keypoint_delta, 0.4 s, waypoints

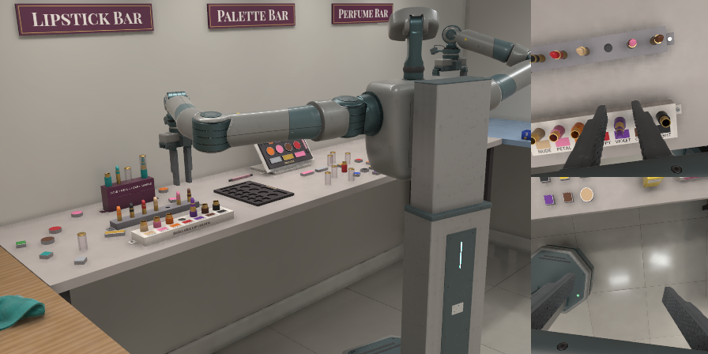R 734 314 2263, 0 100 0, 89 0 45, 128. L -293 486 1788, 0 100 -1, 75 0 66, 36. Base. Camera 622, -1 26 97, 100 3 0

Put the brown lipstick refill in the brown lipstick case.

R500500500501500499501500499 L497516620501500502501501502 B500500500
